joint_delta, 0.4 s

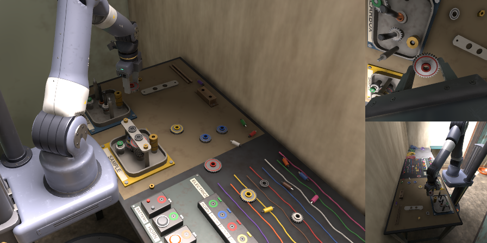R joints -41 39 91 0 50 95, 393 294 119, 0 0 -100, 80 60 0, 55. Torso joints 585. Base. Camera -48 -752 939, 40 63 -67, 85 -53 1

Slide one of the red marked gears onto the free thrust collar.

R386459509500532627490 B500500500
